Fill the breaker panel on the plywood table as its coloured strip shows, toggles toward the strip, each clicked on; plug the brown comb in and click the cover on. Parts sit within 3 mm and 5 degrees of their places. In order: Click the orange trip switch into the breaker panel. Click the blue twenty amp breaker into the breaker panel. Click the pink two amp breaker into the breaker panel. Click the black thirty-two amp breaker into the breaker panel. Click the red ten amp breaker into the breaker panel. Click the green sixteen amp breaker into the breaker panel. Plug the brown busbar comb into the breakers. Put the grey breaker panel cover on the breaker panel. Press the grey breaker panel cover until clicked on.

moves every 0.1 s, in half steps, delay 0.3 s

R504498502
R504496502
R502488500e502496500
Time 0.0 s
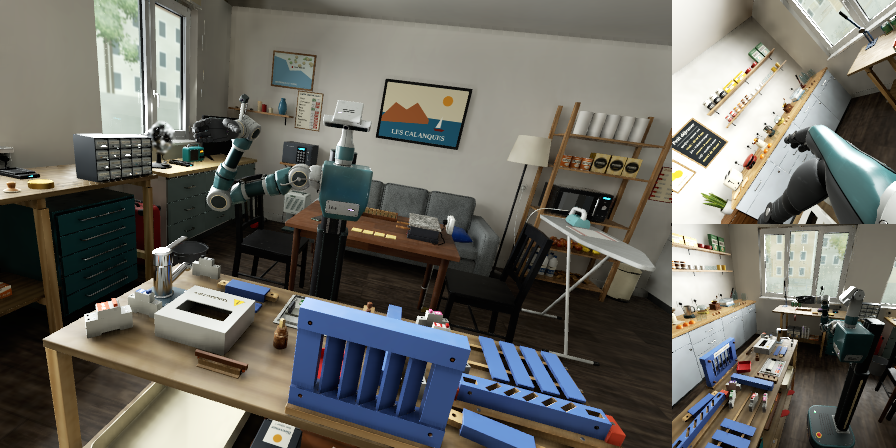C517 R411517507531509405405504469096t515488623i521606624m504606625r487607622l472604602e393588580

R502478500e504486500
R504468502e504476500
R504460502e502468500
R504452500e500458500
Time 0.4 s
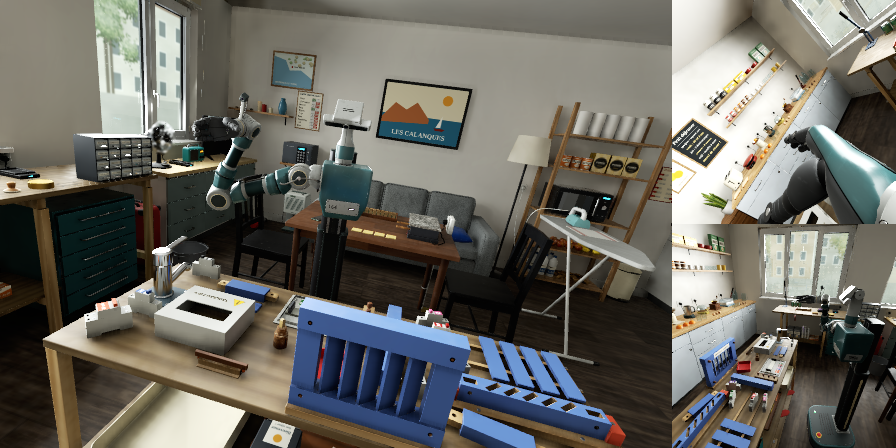C517 R411516507531509405405504469096t515488623i521606624m504606625r487607622l472604602e393587580

R502444500e498450500
R502446502e498452500
R504452502e500460500
R504456502e502464500
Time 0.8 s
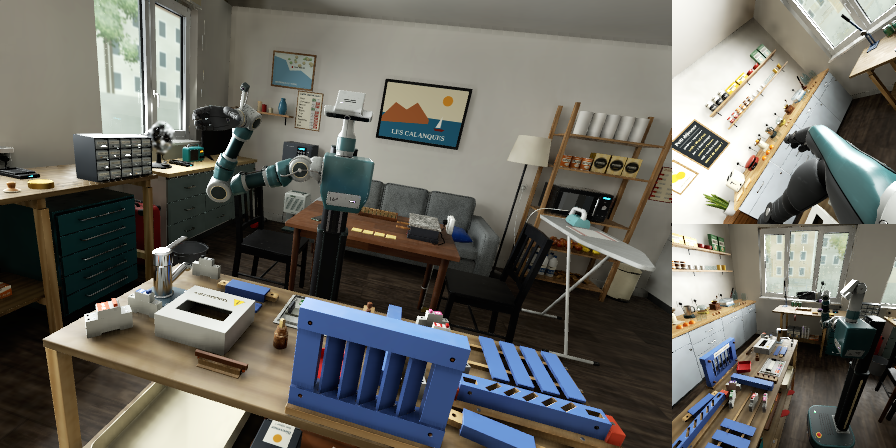C517 R411507507532509406405504469096t515488623i521606624m504606625r487607622l472604602e393578580

R504456500e502464500
R504456500e502464500
R504454500e502462500
R502454502e502462500
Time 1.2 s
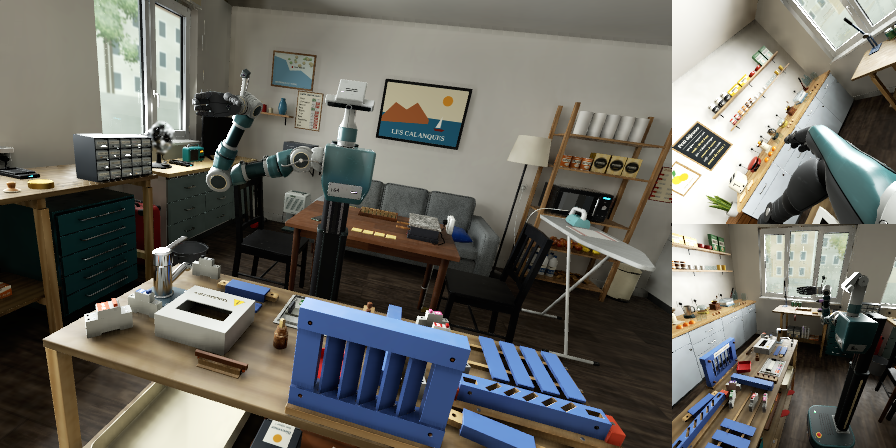C517 R411496507531509405405504469096t515488623i521606624m504606625r487607622l472604602e392567580

R502458502e502466500
R504460502e502468500
R504458502e502466500
R504460500e504468500
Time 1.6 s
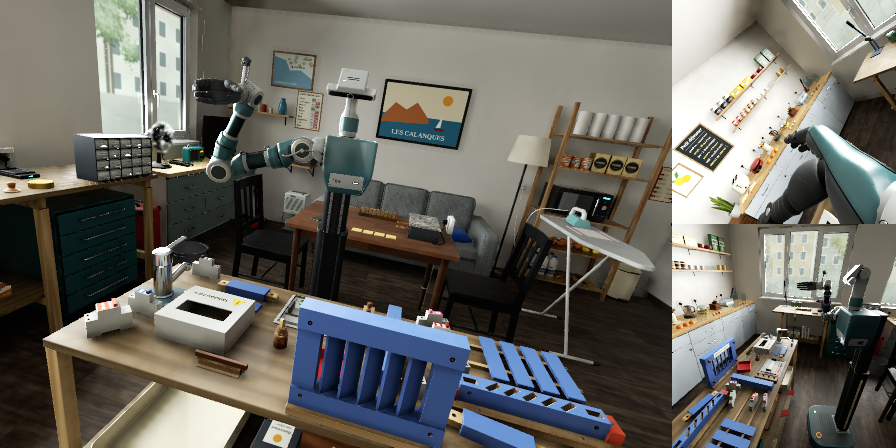C517 R411487507531509405405504469096t515488623i521606624m504606625r487607622l472604602e392558580

R504456500e502464500
R504456500e502464500
R504456502e502464500
R504458502e502466500
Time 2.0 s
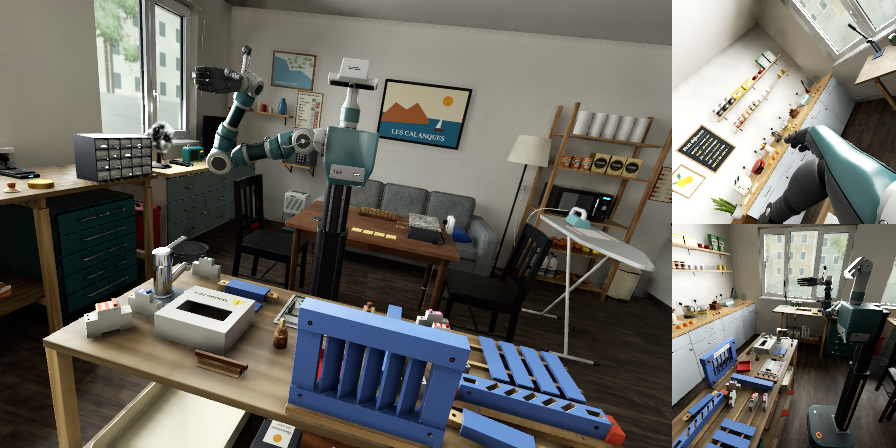C517 R411478507532509405405504469096t515488623i521606624m504606625r487607622l472604602e392549580

R502458502e502466500
R502460502e504468500
R504460502e504468500
R504464500e506472501
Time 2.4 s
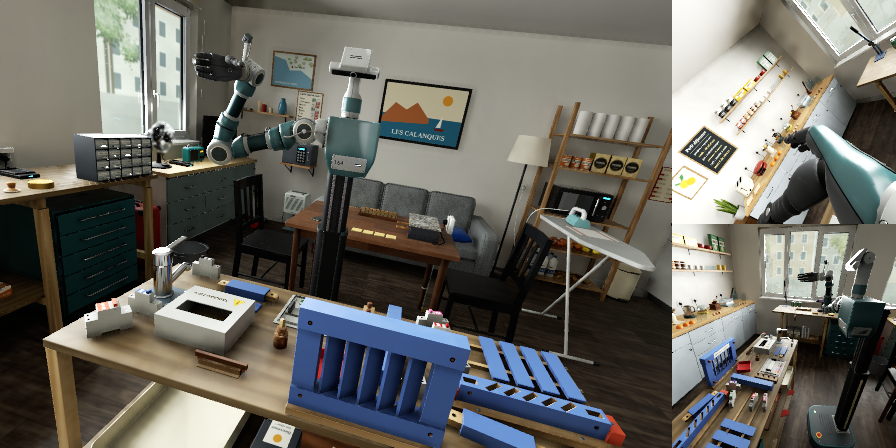C517 R411469507531509405405504469096t515488623i521606624m504606625r487607622l472604602e392540580

R504472500e508482501
R504482500
hold
hold
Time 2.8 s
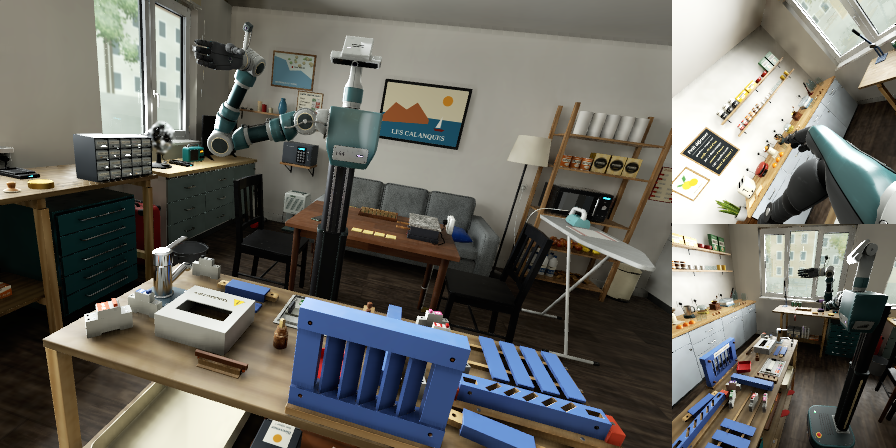C517 R411461507531509405405504469096t515488623i521606624m504606625r487607622l472604602e393532580

hold
hold
hold
Ri499500500m500491500r500498500
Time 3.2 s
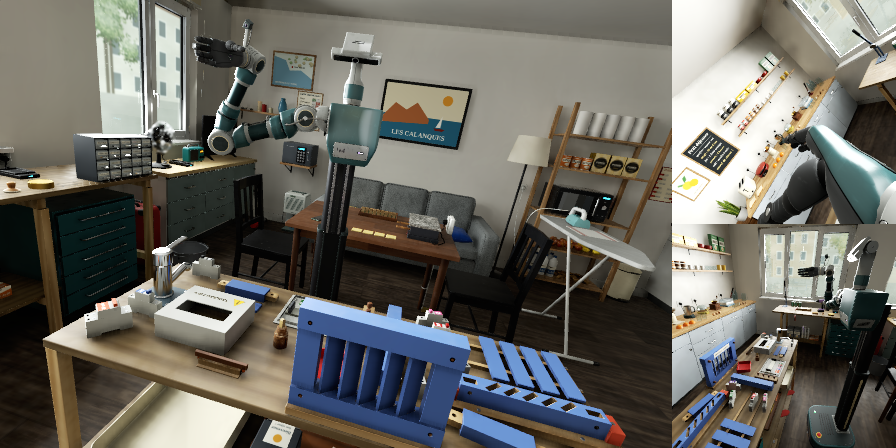C517 R411460507531509405405504469096t515488623i521606624m504606625r487607622l472604602e393530580

Ri497500500m500470494r500475500l501490505
Ri495500500m501448474r501445484l504460505
Ri495500500m502450454r502442458l507438483
Rm502472458r502464448l506450456
Rr501489463l503478457
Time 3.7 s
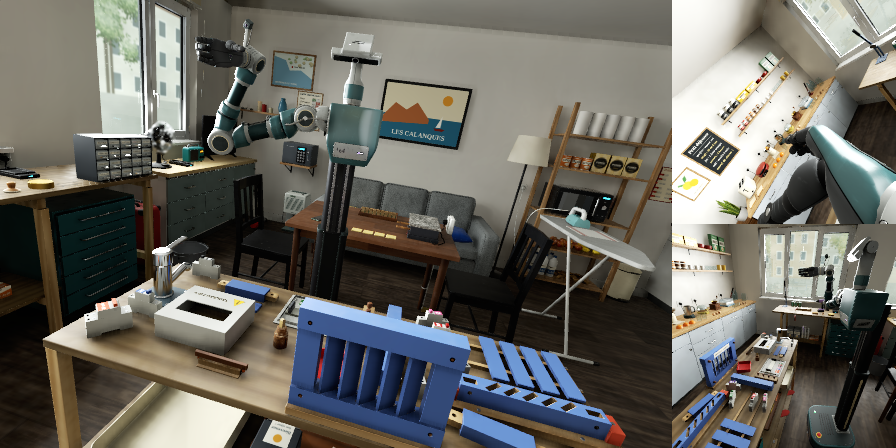C517 R411460507531509405405504469092t515488623i519606624m504584622r487589622l472597606e393530580

Rr501499485l500498478
Rr501500496l501500494
Rl501500498
Rr500500499l501500498
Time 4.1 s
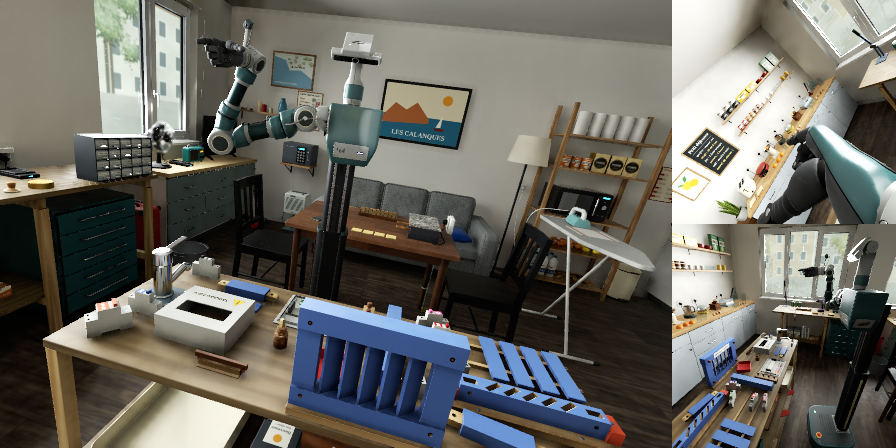C517 R411460507531509405405504469072t515488623i515605624m506544576r490540568l479538565e393530580

Rl500500498
Rl500500498
hold
hold
Rl500501499
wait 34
R499490496506492501500
R494482487512484499500
R489480476518478502500
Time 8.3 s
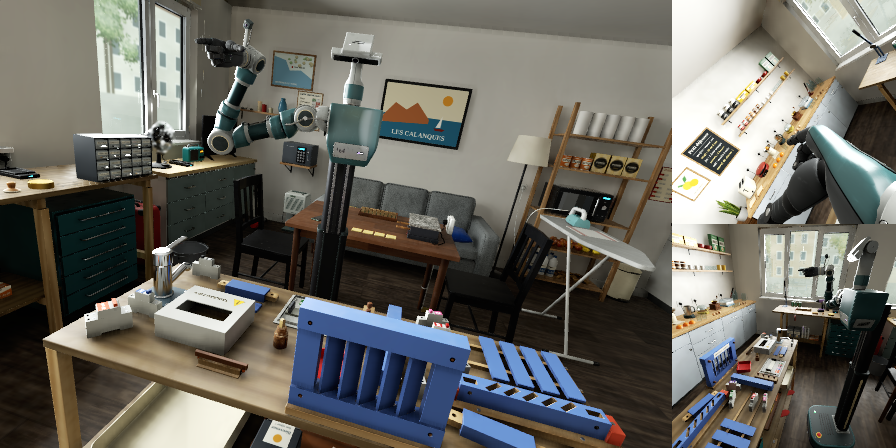C517 R411460507531509405405504469072t515488623i515605624m506544575r490540566l479539560e393530580

R486486470522472503500
R486490470522470505500
R486492470521470507500
R486494468521470511500
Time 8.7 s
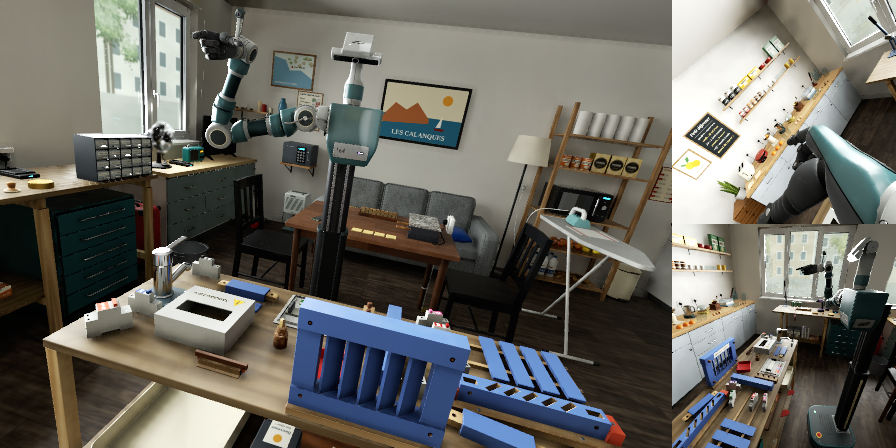C517 R409457503543518412410507458072t515488623i515605624m506544575r490540566l479539560e391525580

R486494468521470513500
R486494468521470513500
R488496468518470514500
R488504468516470516500
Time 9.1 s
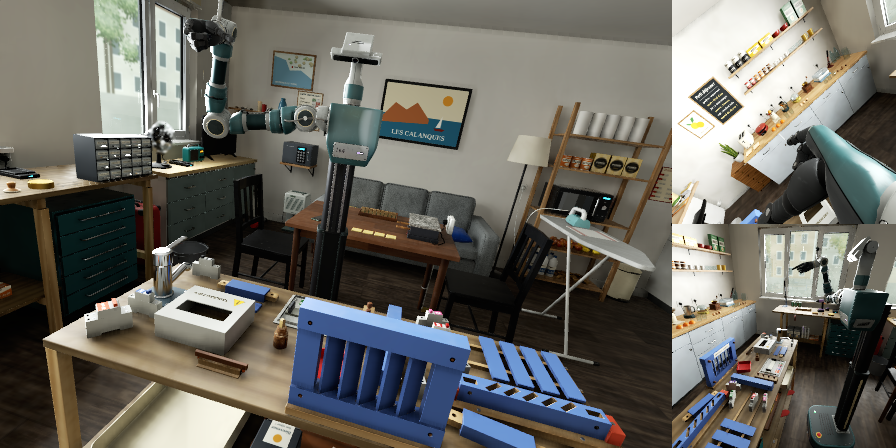C517 R406457497560534428421511440072t515488623i515605624m506544575r490540566l479539560e389515580

R488516470516470518500
R488544470514470520500
R490570470510472519500
R491592475508476517500
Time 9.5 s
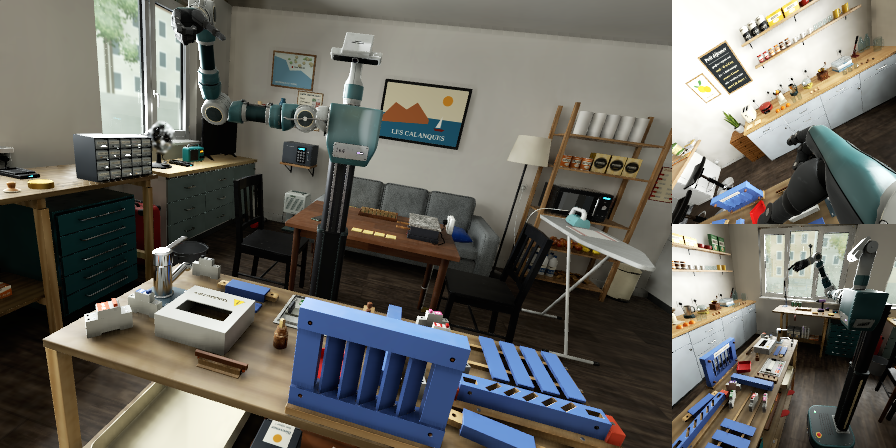C517 R403458490570550449436513425072t515488623i515605624m506544575r490540566l479539560e387502580

R492602481506482515500
R496608487502486512500
R499610492501488508500e506568513
R501610494501492506500e508564515
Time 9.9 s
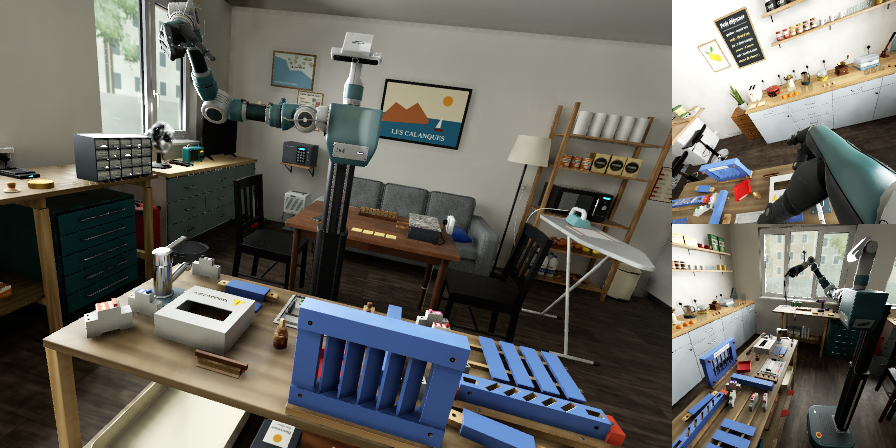C517 R400475485571563467450512414072t515488623i515605624m506544575r490540566l479539560e387500579

R499610496501494506500
R500610498501494506500
R500610498501496504500
R500610498
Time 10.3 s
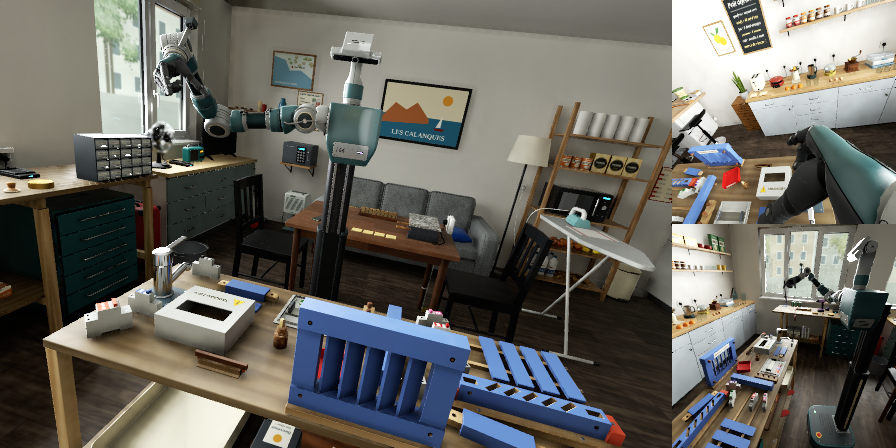C517 R399498483569567474456510411072t515488623i515605624m506544575r490540566l479539560e388513581

R500610500500498502500e521556523
R502610500
R502606500
R502580502
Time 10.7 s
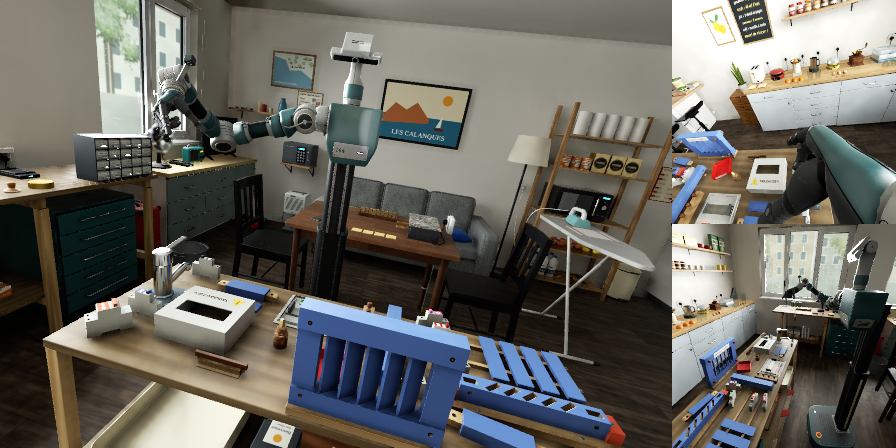C517 R398522482569569476459510409072t515488623i515605624m506544575r490540566l479539560e392528585

R502548502
R502522502
hold
hold
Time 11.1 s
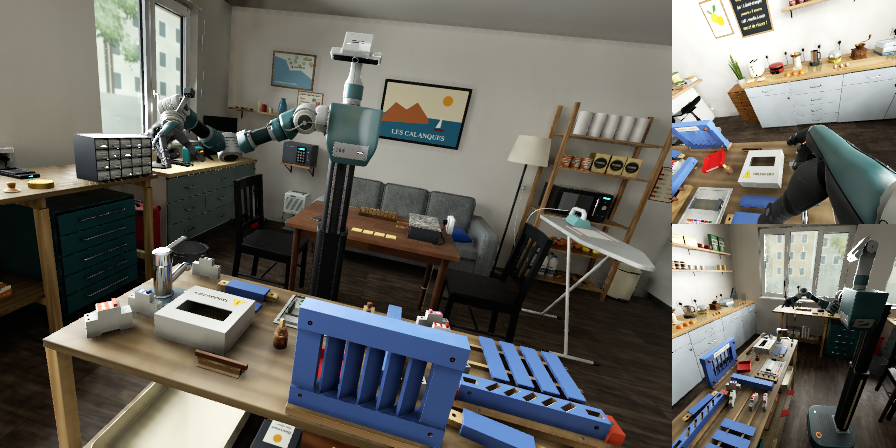C517 R398542482569569476459509409072t515488623i515605624m506544575r490540566l479539560e397538589

hold
hold
R504496502
R505496505
R505496505
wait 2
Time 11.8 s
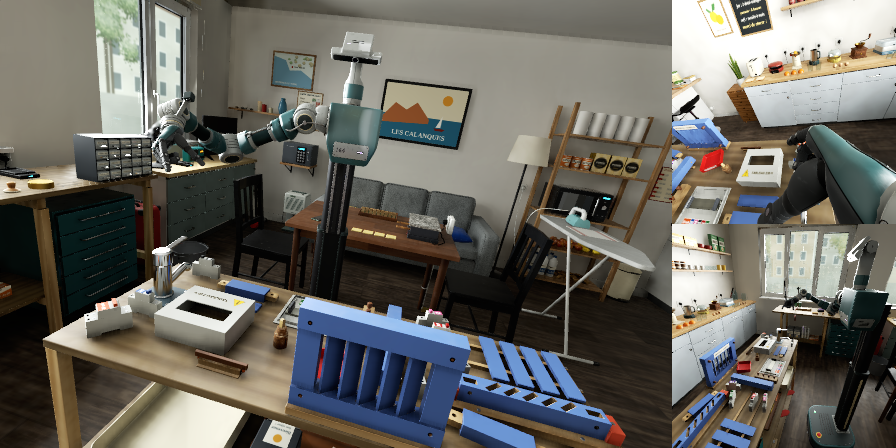C517 R398544482568569476459509409072t515488623i515605624m506544575r490540566l479539560e398539589

hold
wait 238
R504484502
R504470502
R504462502
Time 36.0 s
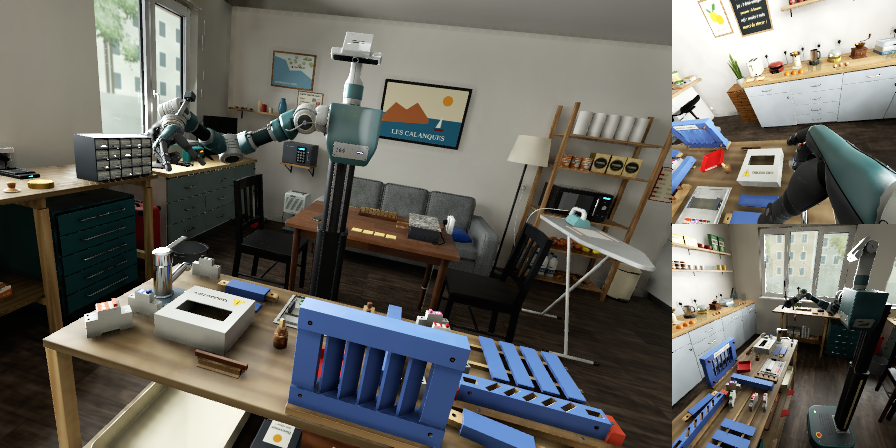C517 R398544482568569476459509409072t515488623i515605624m506544575r490540566l479539560e398539590

R504464502
R504476502
hold
hold
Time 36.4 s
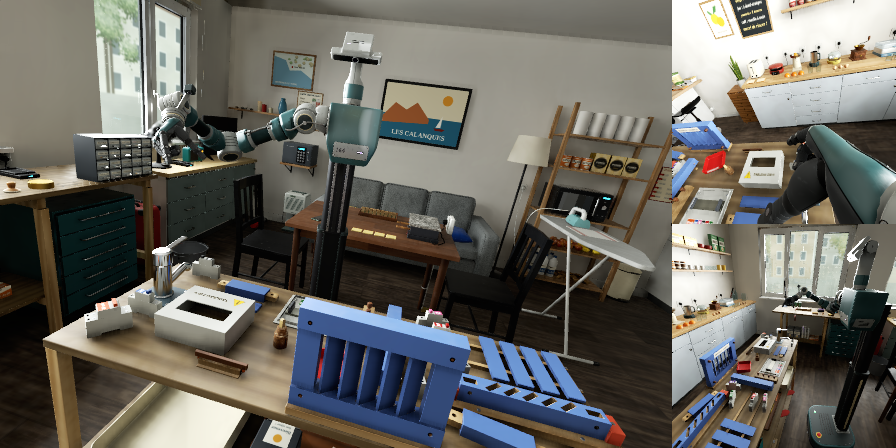C517 R398538482568569476459509409072t515488623i515605624m506544575r490540566l479539560e397537589

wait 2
B506500500
B517501500
B531502500
B540503501
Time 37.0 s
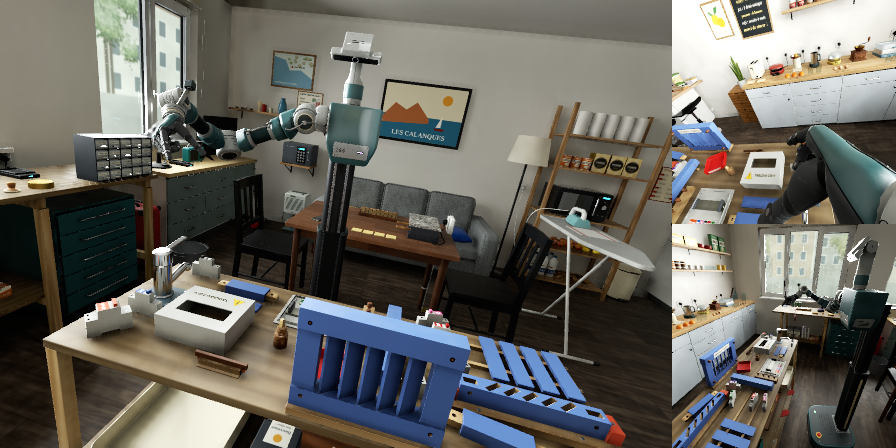C517 R399536482568569476459509409072t515488623i515605624m506544575r490540566l479539560e396536588

B542503501
B537503501
B526502500
B511501499
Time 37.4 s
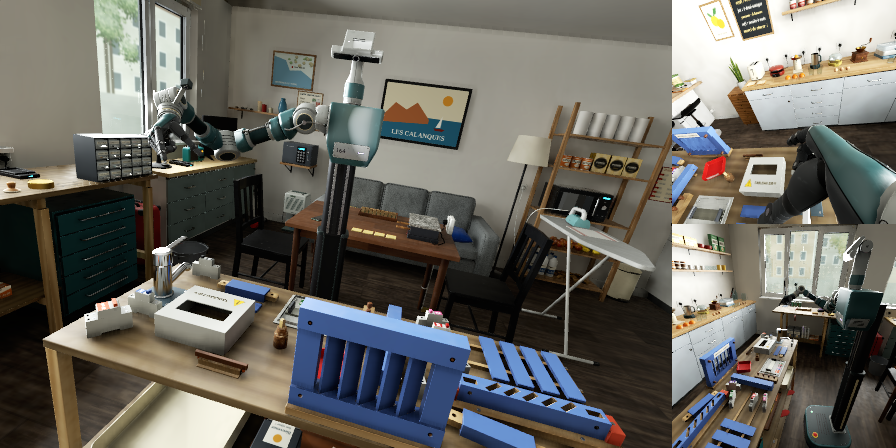C517 R399536472568569476459509409072t515488623i515605624m506544575r490540566l479539560e396536577

hold
hold
hold
hold
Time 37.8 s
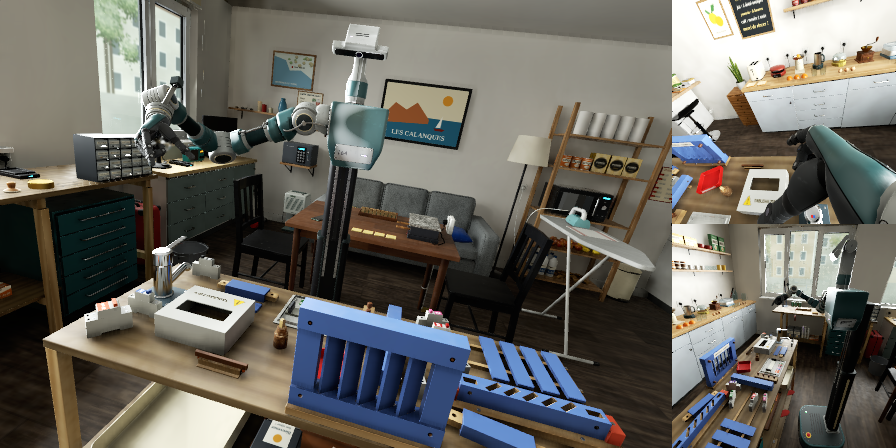C517 R400536458568569477459509409072t515488623i515605624m506544575r490540566l479539560e397537565

hold
hold
hold
hold
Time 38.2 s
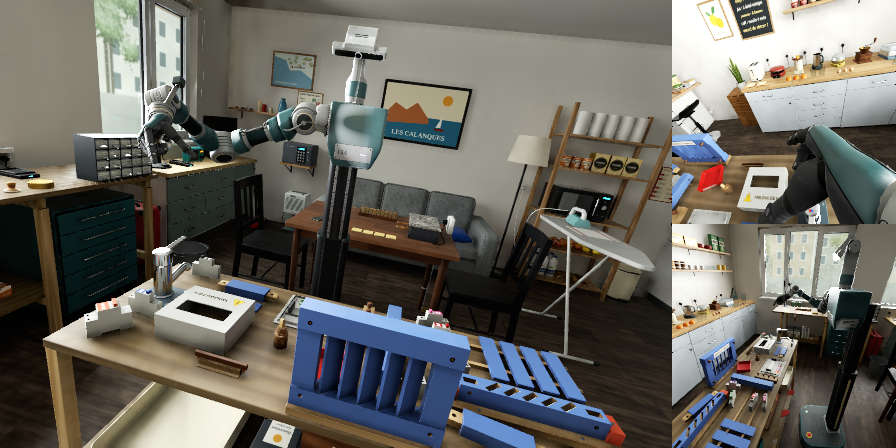C517 R400536461568569476459509409072t515488623i515605624m506544575r490540566l479539560e397536566

hold
hold
hold
hold
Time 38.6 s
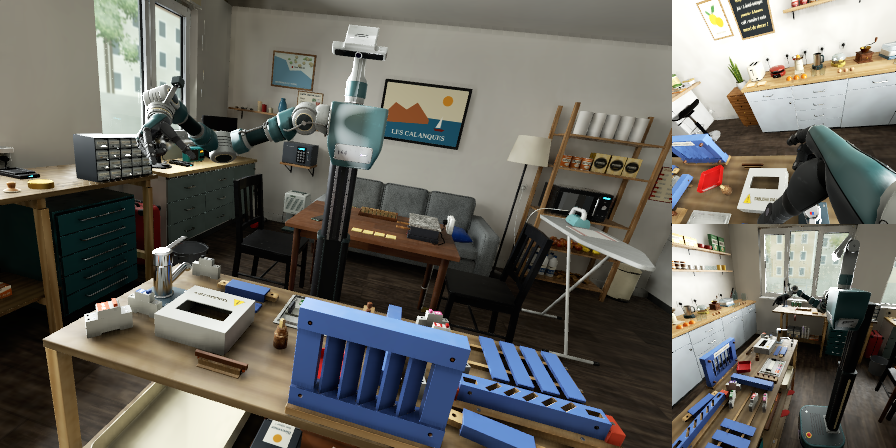C517 R400536460568569476459509409072t515488623i515605624m506544575r490540566l479539560e397536566

R492490487495506495500t500504501i500491502
R480482467491514491500t500509502i500485502
R469484444489522491500t500511501i500484501
R461490427489528493500t500513500i500490500
R460496420496530503500t500510500i500496500
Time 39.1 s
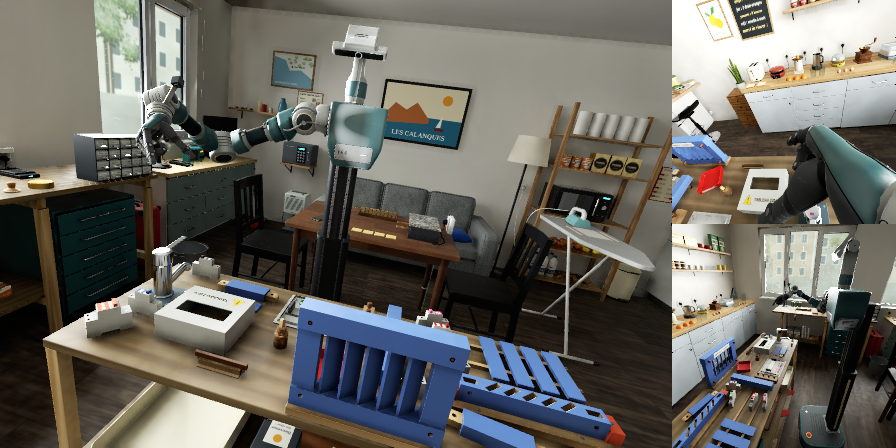C517 R399535459569568474458508410070t515489623i515603624m506544575r490540566l479539560e397536565

R463502425506528517500t500504500i500494500m500500499
R471514438513524524500t501519500i502478498m500500497r500500498l500500498
R476528451517520526500t500502500i500498500m500499500r499500500l500499500e485438462
R479550459519518527500i499508500r500500501e500484452
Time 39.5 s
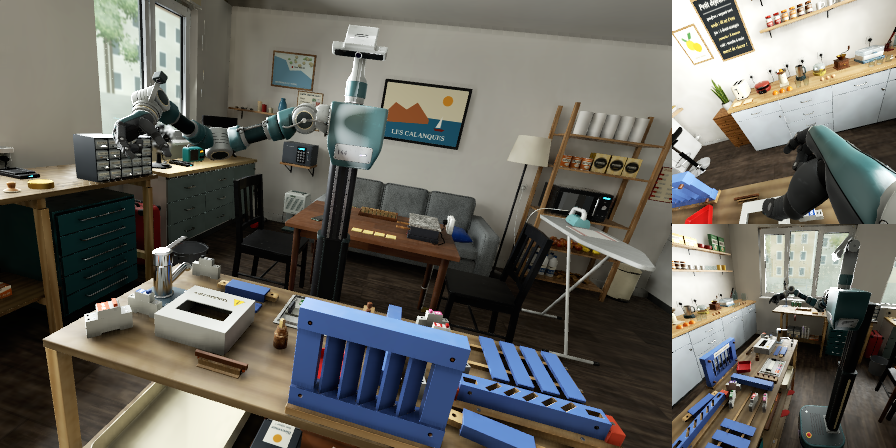C517 R391533443565563459443505418047t515504624i515587626m506544575r490540566l479539560e395531559

R482568464521516527500m500500501l500500501e513524445
R488588466521512525500e519540442
R492596471519510523500
R495602479516508518500
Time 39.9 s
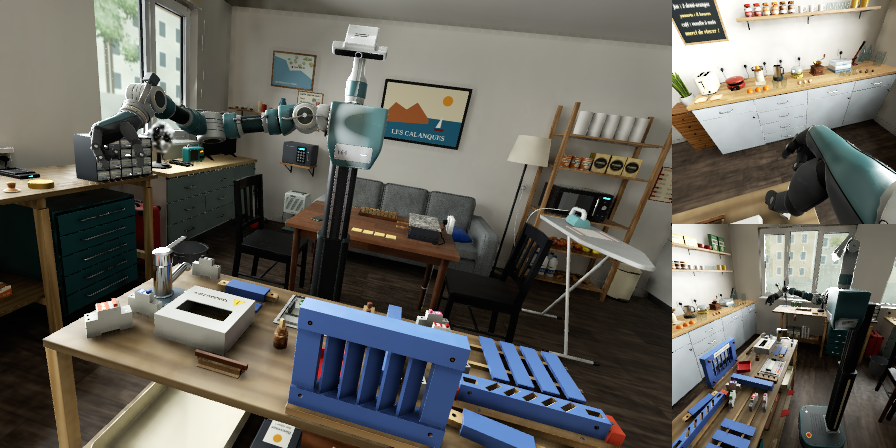C517 R384540431546578459431503428037t515510625i515581626m506543574r490540566l478538559e391520550

R496604485512506514500
R495604489509504511500
R497606492507504509500
R499606494505504507500
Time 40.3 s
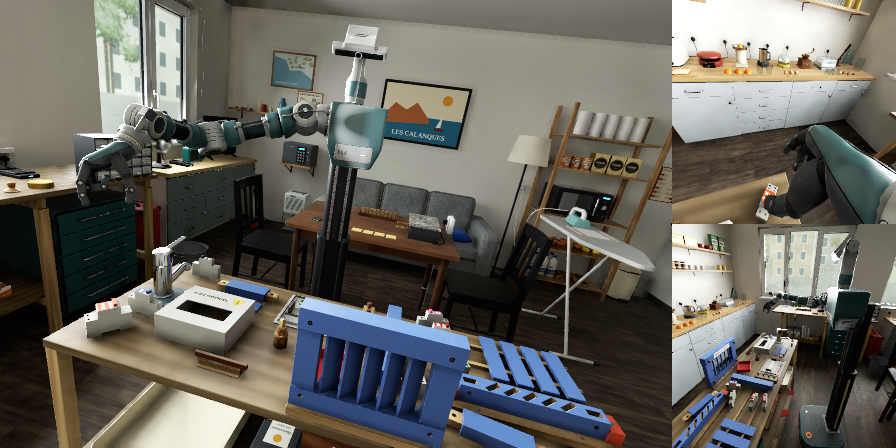C517 R381561425530590468425501433043t515507625i515586625m506544574r490540566l478539560e396528540

R500606496503502504500
R502606500501502504500
R502602500502502502500
R502578502
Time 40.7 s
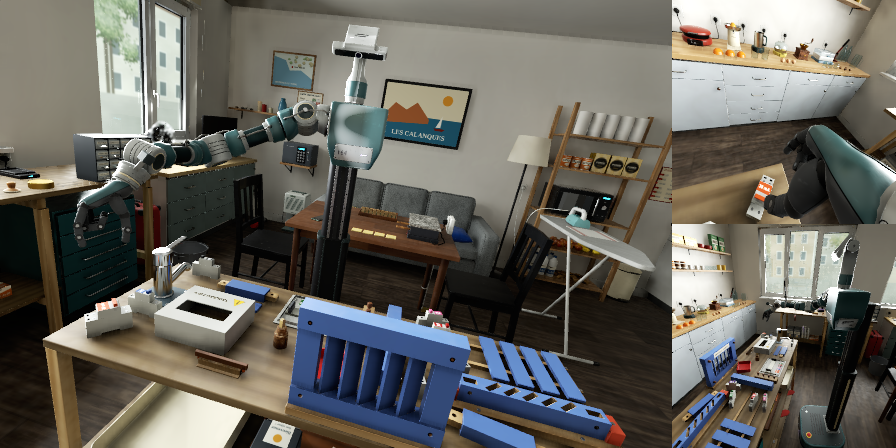C517 R379584423524593473424501435043t515507625i515586625m506544574r490540566l478539560e401538535

R502548502500500502500
R502522502
hold
hold
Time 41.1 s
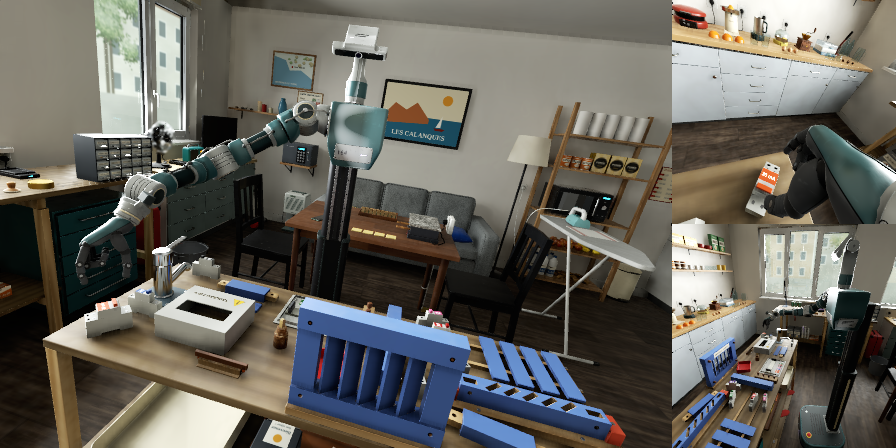C517 R379605422523594474423501436043t515507625i515586625m506544574r490540566l478539560e408546531

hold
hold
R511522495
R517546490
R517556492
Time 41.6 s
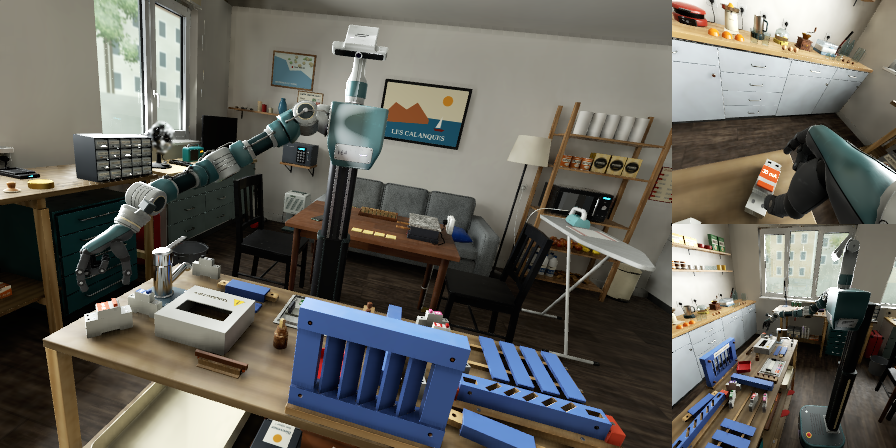C517 R379608422522594474423500436043t515507625i515586625m506544574r490540566l478539560e409547530

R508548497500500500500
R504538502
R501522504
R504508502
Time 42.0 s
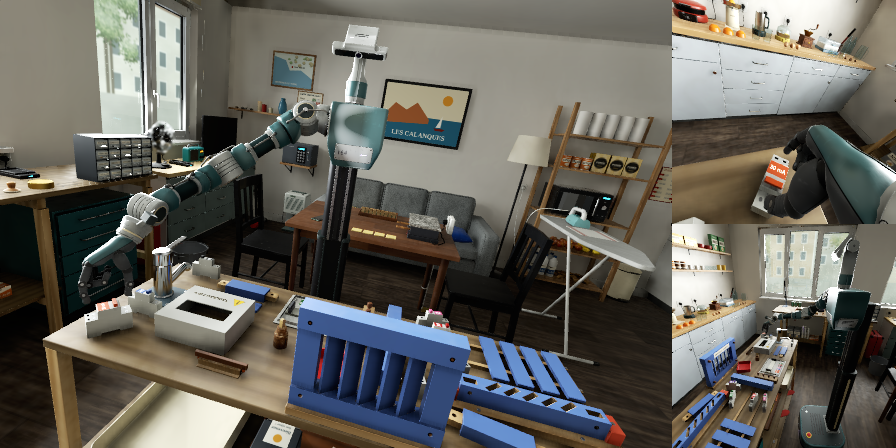C517 R381616420522594474423500436043t515507625i515586625m506544574r490540566l478539560e413550526

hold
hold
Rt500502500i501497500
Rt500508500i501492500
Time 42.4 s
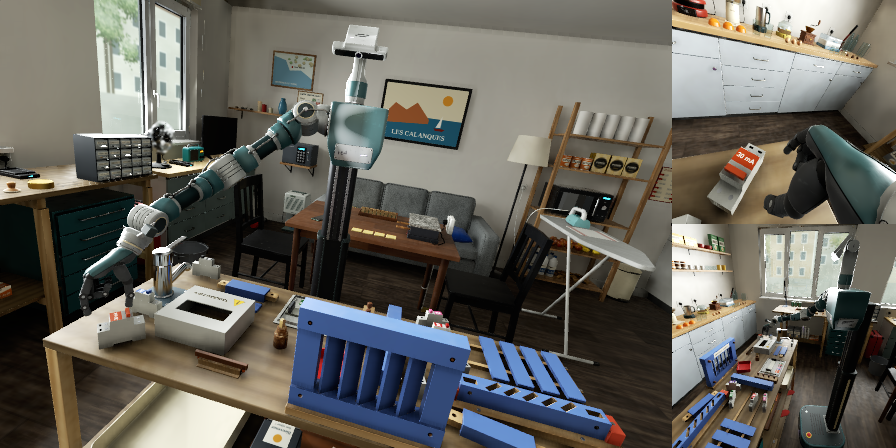C517 R381622420522594474423500436043t515507625i515586625m506544574r490540566l478539560e416551524

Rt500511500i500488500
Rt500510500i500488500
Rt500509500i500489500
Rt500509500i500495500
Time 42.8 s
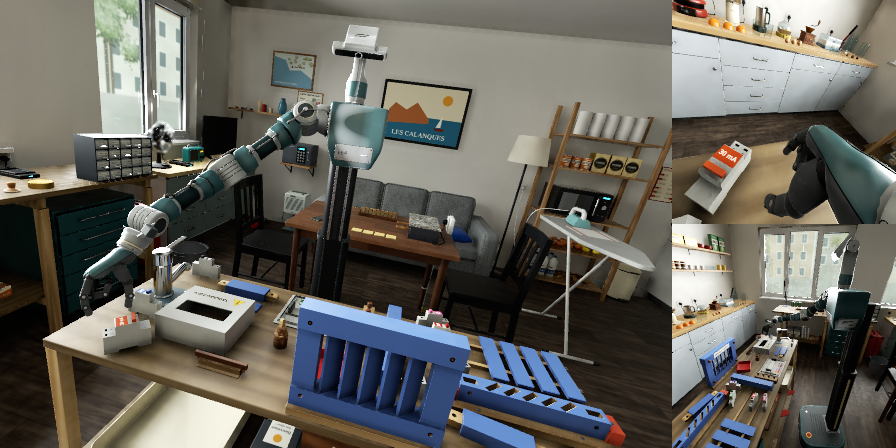C517 R381622420522594474423500436038t515510625i515583625m506544574r490540566l478539560e416551524

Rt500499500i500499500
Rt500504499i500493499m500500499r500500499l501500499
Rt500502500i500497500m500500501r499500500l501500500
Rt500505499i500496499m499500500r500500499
